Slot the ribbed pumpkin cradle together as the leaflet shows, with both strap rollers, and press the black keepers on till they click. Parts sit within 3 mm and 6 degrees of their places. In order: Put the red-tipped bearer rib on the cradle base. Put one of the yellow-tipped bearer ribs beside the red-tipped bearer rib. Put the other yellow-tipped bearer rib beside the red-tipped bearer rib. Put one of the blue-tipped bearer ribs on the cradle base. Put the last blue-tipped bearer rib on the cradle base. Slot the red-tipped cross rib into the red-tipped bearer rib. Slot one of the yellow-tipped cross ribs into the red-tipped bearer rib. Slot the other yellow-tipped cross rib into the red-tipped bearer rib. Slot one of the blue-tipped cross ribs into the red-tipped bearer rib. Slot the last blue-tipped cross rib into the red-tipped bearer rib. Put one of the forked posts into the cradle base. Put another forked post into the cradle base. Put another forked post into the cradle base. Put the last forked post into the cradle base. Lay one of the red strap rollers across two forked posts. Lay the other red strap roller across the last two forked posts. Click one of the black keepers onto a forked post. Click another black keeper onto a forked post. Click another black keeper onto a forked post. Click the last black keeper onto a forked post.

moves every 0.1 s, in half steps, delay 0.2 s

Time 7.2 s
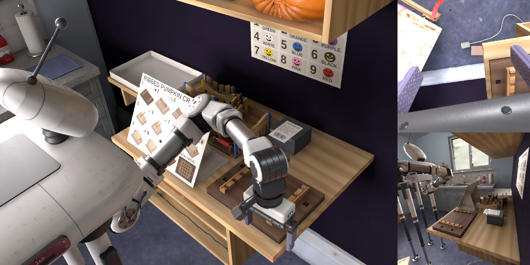C538 R518702401500600501427499569110e484664481

hold
E510505
E535518
E568536
E598551
E614560
E611558
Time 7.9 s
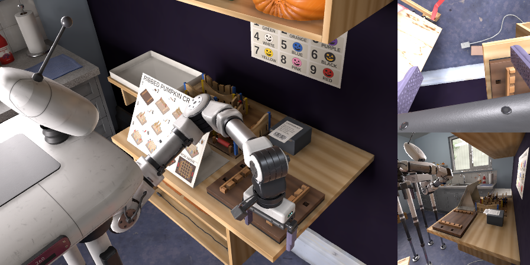C538 R518702401500600501427499569110e484664481

E590547
E555529
hold
hold
hold
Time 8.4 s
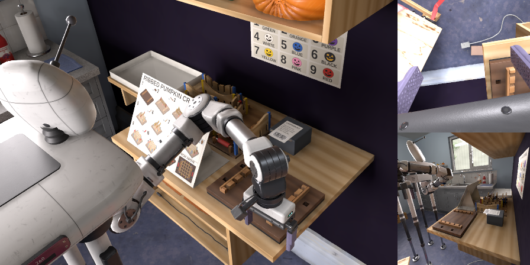C538 R518702401500600501427499569110e484664481

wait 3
E498499
E481492
E452481
E417467
E387455
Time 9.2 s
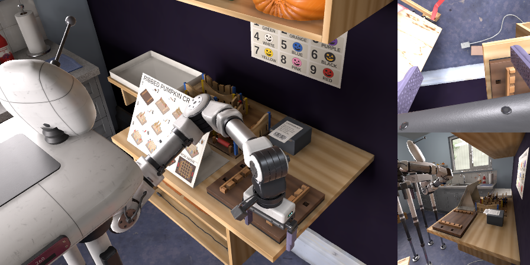C538 R518702401500600501427499569110e484664481

E368447
E363446
E373450
E397459
E432473
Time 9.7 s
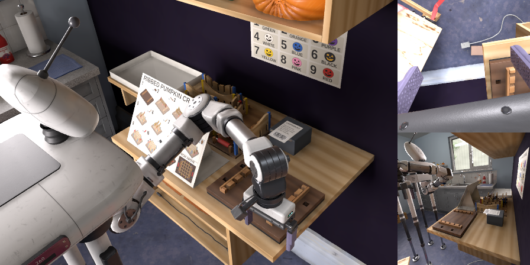C538 R518702401500600501427499569110e484664481

hold
hold
hold
hold
hold
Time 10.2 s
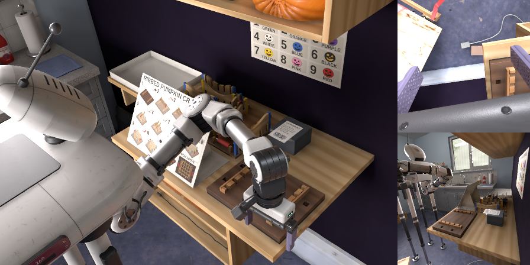C538 R518702401500600501427499569110e484664481

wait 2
R500494500e500494500
R500480500e500480500
R500464500e500464500
R500450500e500454500
R500444500e499450497
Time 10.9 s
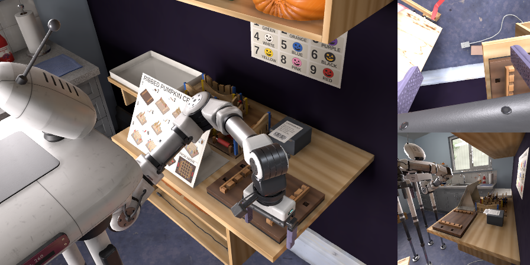C538 R518698401500600501427499569110e484660481

R500450500e499454497
R500458500e500458500
R500462500e502460501
R500470500e501462503
R500486500e501478503
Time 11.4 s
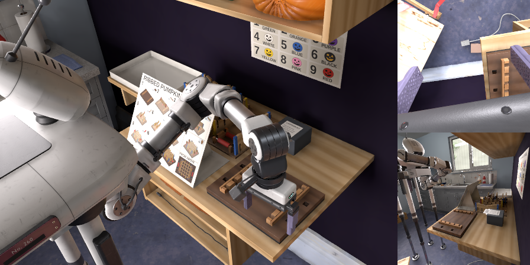C538 R518685401500600501427499569110e484648480

hold
hold
R500498500
hold
hold
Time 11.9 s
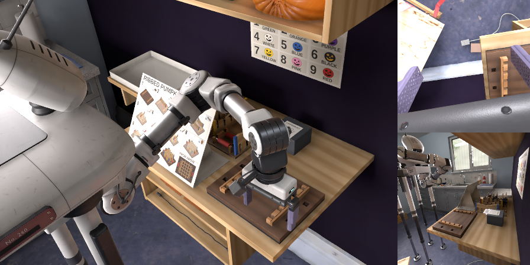C538 R518683401500600501427499569110e484645481

B502502500
B506507500
B510512500
B515517500
B519522500
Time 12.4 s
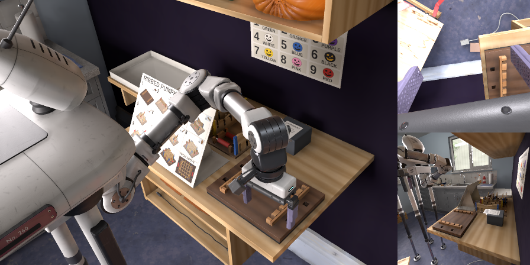C538 R518683403500600501427499569110e484645482

B523527500
B526531500
B529534500
B532537500
B534540500
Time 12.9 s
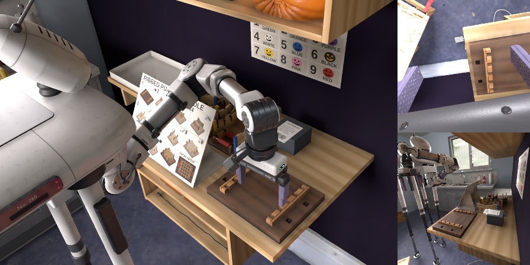C538 R516683423500600501427499569110e481645503

B536542500
B537543500
B537543500
B537543500
B537543500
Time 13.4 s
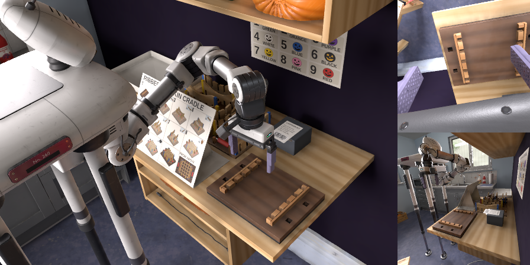C538 R513683453500600501427499569110e478645533

B536542500
B534540500
B531537500
B529534500
B526530500
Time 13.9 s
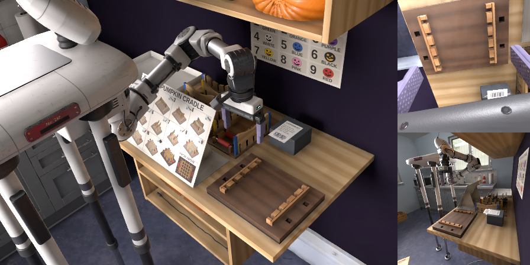C538 R510683481500600501427499569110e475645561

B522526500
B518521501
B514517500
B510512500
B506507500
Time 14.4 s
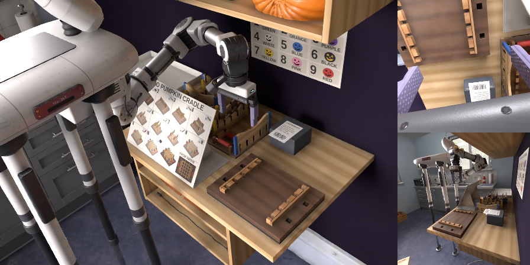C538 R508683498500600501427499569110e473645578

hold
hold
hold
hold
hold
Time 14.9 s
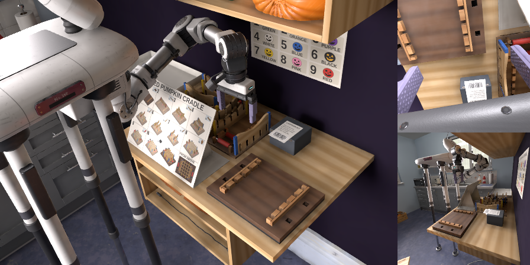C538 R508683500500600501427499569110e473645581

R490500515500498500500
R480500532501496498500
R466498555502494496500
R455498572502494496500
R450498582502492496500
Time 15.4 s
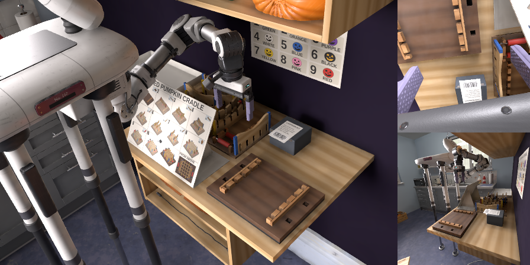C538 R504683507501600502425500567110e468646587

R447498585502492496500
R446498587502492496500
R446500587502492496500
R446500587502492496500e396510556
R446498587502492496500e382500549
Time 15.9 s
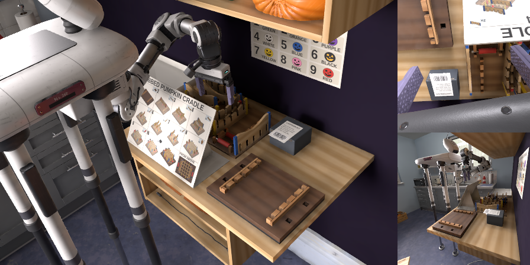C538 R489683529505600503421503561110e448651605

R447496583504490496500e377492537
R453498577502492496500e382496526
R459500564501494498500e404506517
R467500553501494498500e419506511
R477500538e436496502
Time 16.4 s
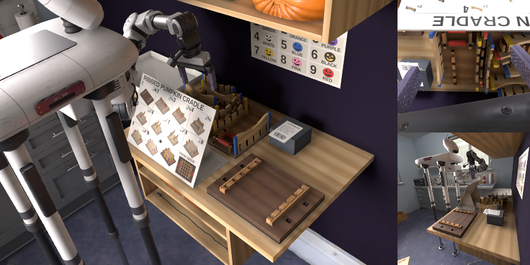C538 R476682550509600504417505555110e417651614

R486498524503498499500e456492498
Re479492498
R498500504
hold
hold
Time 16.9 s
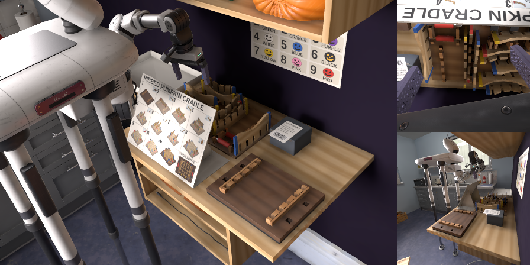C538 R473682556510599506416505554110e407650615

R504504502498492499460
R508510506498484499460
R513516511497474501460
R513518513496468500500
R515520514496464498500
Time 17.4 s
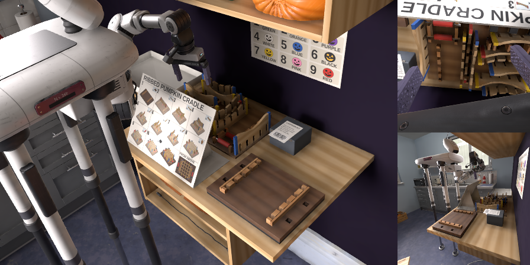C538 R474684557509599506410506544110e406649614

R517522515496462498460
R517524515496462500460
R517524515496462500460
R515522514496462498460
R514522516496462498500
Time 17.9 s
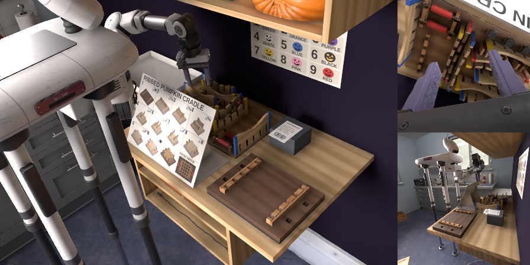C538 R478690561507600505401507511046e404647613

R516522517496462498500e500500500
R516522517496462500500e513522509
R517522515496462500500e513522509
R517524515496462500500
R517522515498462499500
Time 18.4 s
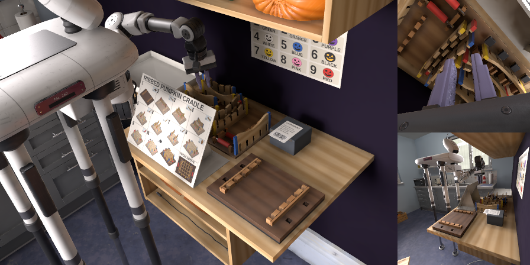C538 R482696565506600504403507475020e405649614

R515522514498462499500
R515522514496462500500e513522509
R517522515496462500500e518534513
R515524514497462501500
R512522512498462499500
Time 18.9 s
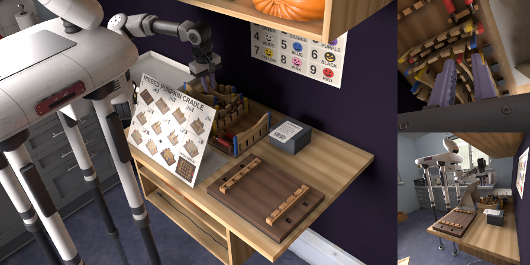C538 R487702569505600503418506443020e408652615

R510518507498462499500
R508518506498462499500
R506518505497464501500
R503516504497462501500
R500514500498462499500e505522507
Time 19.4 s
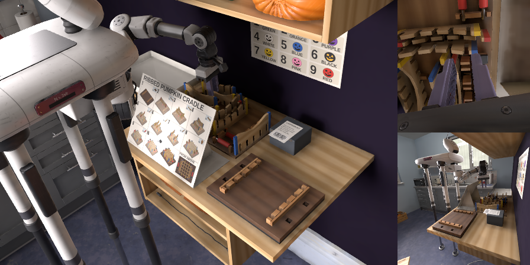C538 R489708572504600503443504418020e409651615

R498514499498462499500e505532512
R496516498497462501500
R496514498497462501500
R496514496497462501500
R496512496497462501500
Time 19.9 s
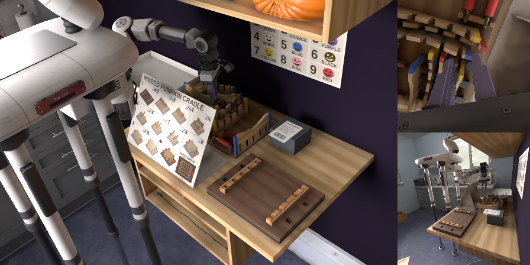C538 R489712571503600502476503403020e409653616

R495514497497462501500
R496514498499462502500e498496499
R497514496500462500500e505520507
R496514496498462499500e504528509
R496514496497462501500e503512504
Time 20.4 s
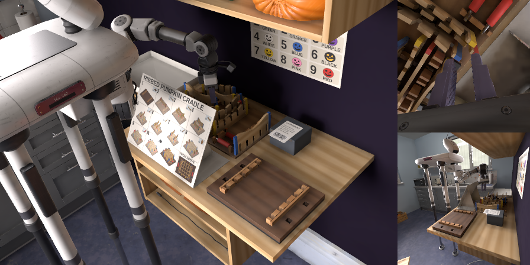C538 R488715570502600502511501401020e409653616

R495512497499462502500e501496498
R497512496499462502500
R497514496499462502500
R497514496499464502500
R495512497499464502500
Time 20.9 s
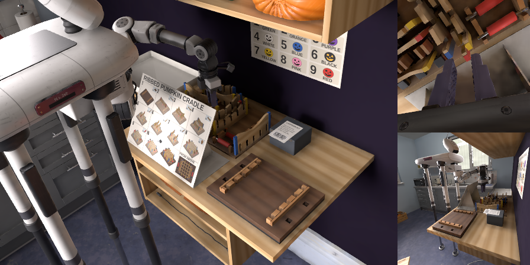C538 R487719569500600501545501411020e410653616

R497510496498468499500
R496508498500476500500
R498506499500484500500
R499504497500488500500
hold
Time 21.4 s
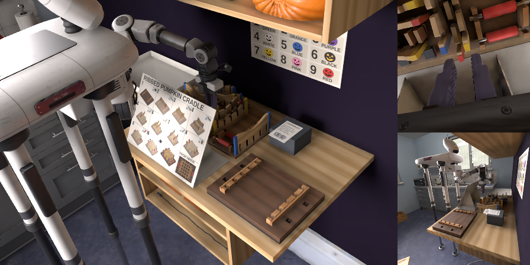C538 R486722569500600500566501425020e410652615

hold
hold
R487512498
R474526494
R468542493
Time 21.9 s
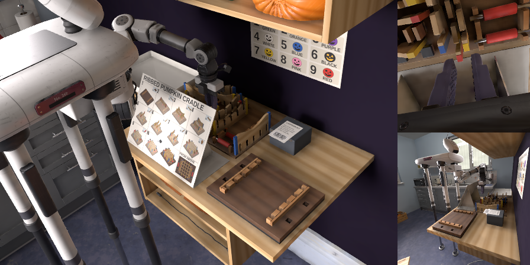C538 R485723568499600500569501427020e409652615

R470554492
R480558495
R492556498
R500554500
R500554500
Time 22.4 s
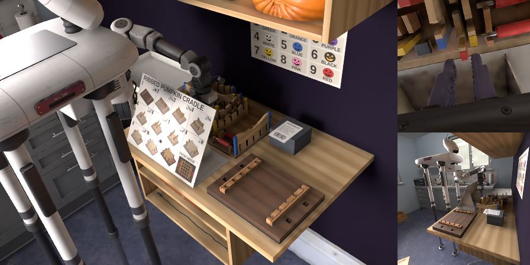C538 R479736567499600500569501427020e407657617

R500552500
R500550500
R500540500
R500526500
R500512500500498500500
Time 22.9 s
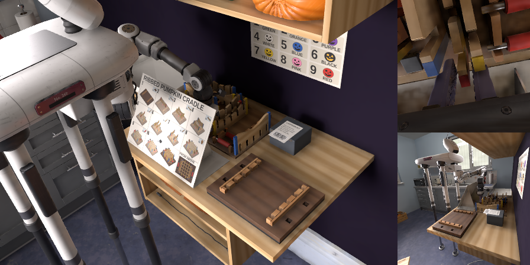C538 R479749567499600500568501427020e411663618

hold
hold
hold
R500500500500500500480
hold
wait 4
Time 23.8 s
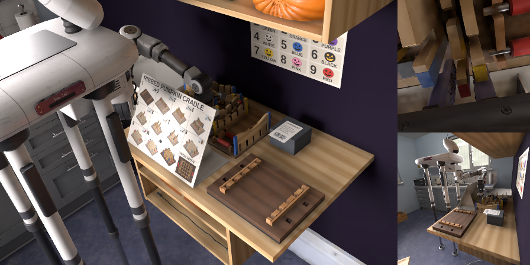C538 R479751567499600500569500428016e411664619

hold
hold
R500494500
R500482500500502500500
R499470502
R500462500
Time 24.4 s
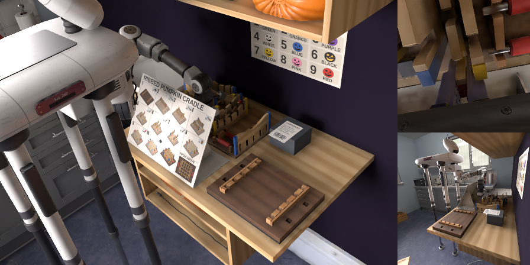C538 R479749567499600500569500427009e411663618

R500448500
R500432500
R500420500e480468490
R500416500
R500422500e483480494
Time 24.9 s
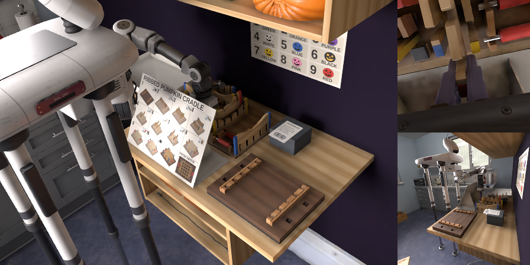C538 R479734567500600500568500427009e406655616

R500432500e490506502
R500448500e496514504
R500466500
R500482500
R500492500
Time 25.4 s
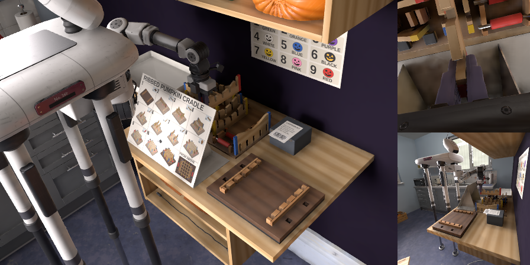C538 R479718567499600500568500427009e404654616

hold
hold
R514500494500508500500
R529500486500516500500
R547500477500524500500
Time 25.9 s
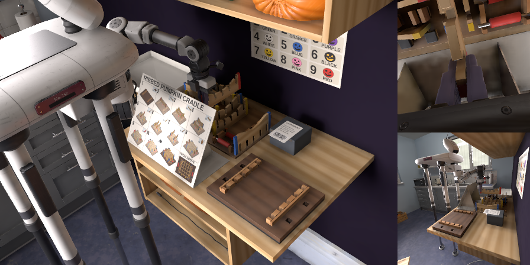C538 R480717566499600500567500426009e405654616

R560500469501532498500
R567500464501536498500
R570500463501538498500
R571498464500538500500
R570498463500538500500
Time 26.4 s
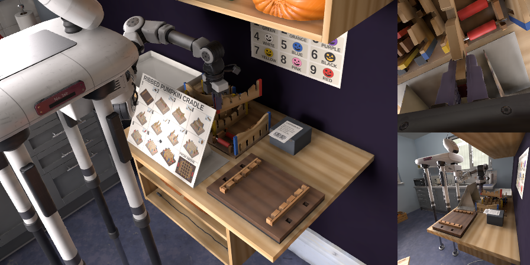C538 R493717560499600500546501411009e421654615

R566500461501538498500
R560500461499538497500e572518477
R551500456499538497500
R542500452501538498500
R529500445501538498500
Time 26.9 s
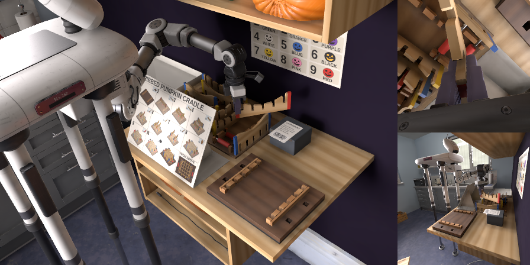C538 R512717548499600500508500400009e446658609

R518498442500536500500
R506498438500536500500
R497500434498538499500
R489500428498538499500
R481500426500538500500
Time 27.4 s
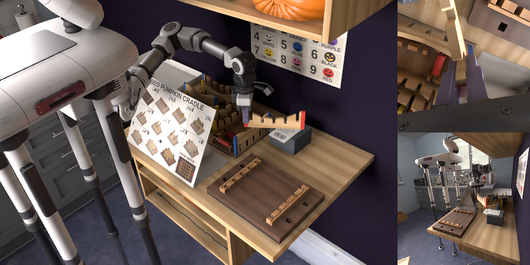C538 R516717532499600501473500404009e459659601

R477500424500538500500
R477498424498538499500
R477498424498538499500
R477504426500536500500
R479526434500532500500
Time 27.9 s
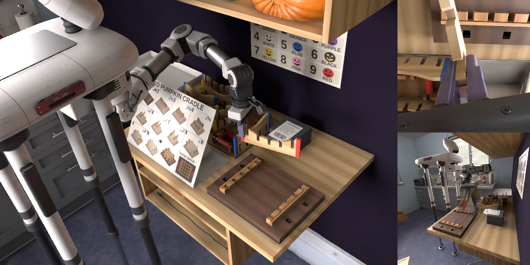C538 R511717512500600500441500419009e470659592

R484550447498526499500e535532470
R490564471498516499500
R498564490
R501550498
R500534500
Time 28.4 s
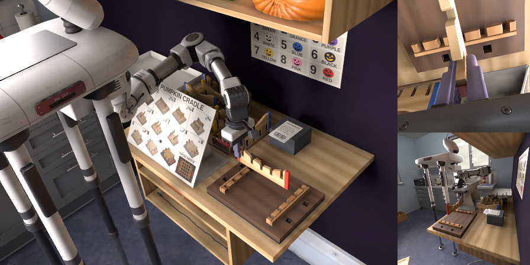C538 R508729501500600501427500432009e478666585

R500516500
hold
hold
R504518502
R507536504
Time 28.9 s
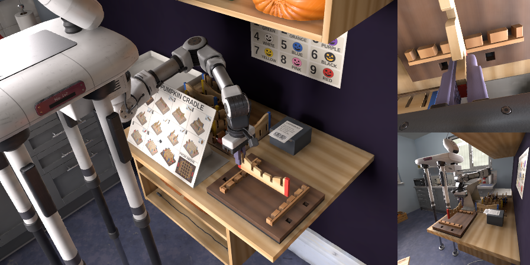C538 R508734501500600500427500432009e478668585

R505542503
R502536501
R500528500
R500524500
R500520500
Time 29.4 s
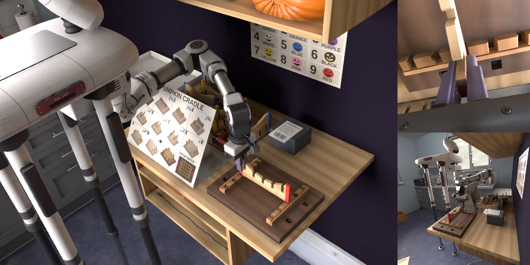C538 R509743502500600500427500432009e479672585

R500518500
R500512500
hold
hold
R500500500502500501512
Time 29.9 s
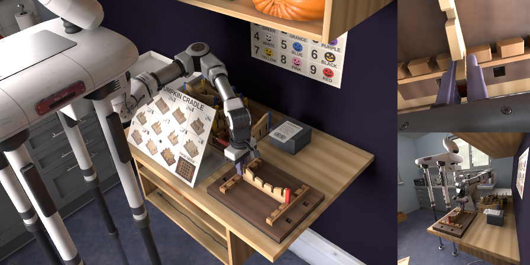C538 R509747501500600500427500432009e479674585

hold
hold
hold
R499502502500500500500
hold
R500490500
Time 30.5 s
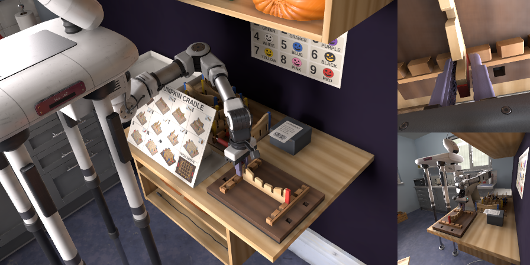C538 R509747501500600501427500432021e480674585

R501470498
R500444500
R500420500
R504408509
R514408525
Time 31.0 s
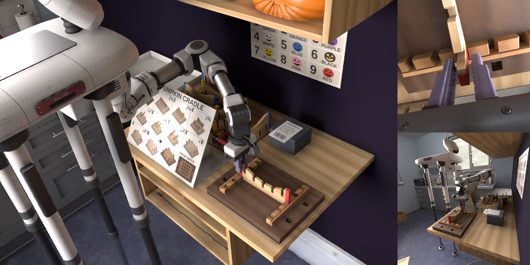C538 R508738502500600501427500432021e478668585

R528428547
R542462572e470500534
R552490588e466514541
R557500593
R554500594
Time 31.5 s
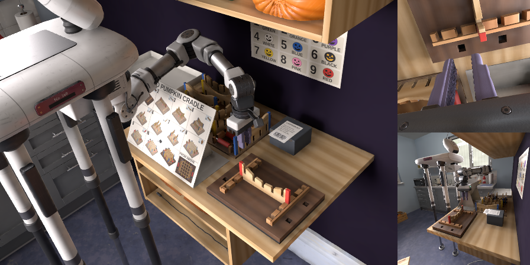C538 R515721513500600501427500432021e471664593

R551500595
R540502598
R524502604
R504502605
R482502603
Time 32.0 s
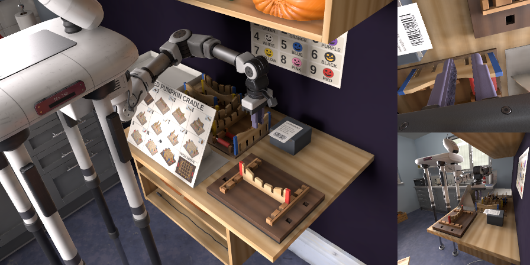C538 R527721536499600500427500432021e464665599

R459500596
R443500588
R430500582
R424502576
R421502573e402510532
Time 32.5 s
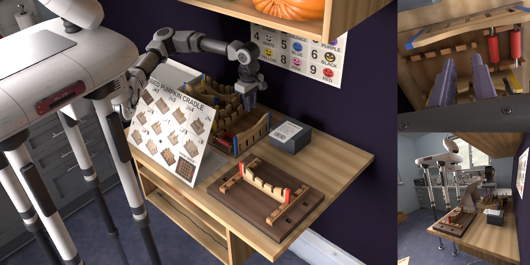C538 R519721564500600500427500432021e440667613

R421500573e400514526
R421500573
R421500573
R421502573
R421502574
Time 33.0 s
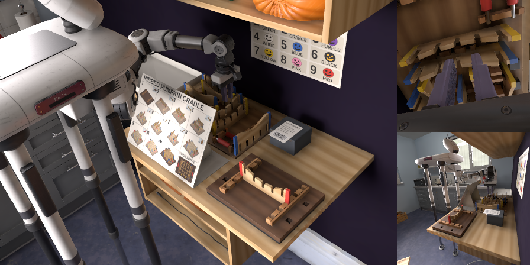C538 R498721584500600500427500432021e413670619

R423502574
R425500570
R433500563
R443500552
R458502539
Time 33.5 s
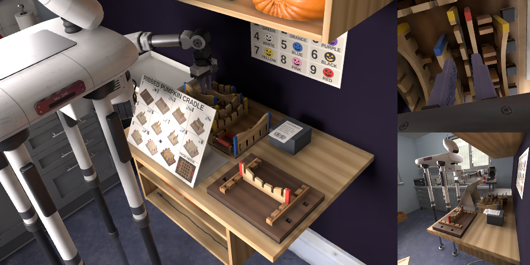C538 R477722603500600500427500432021e387672617

R471502526
R484500514
hold
R499500502
hold
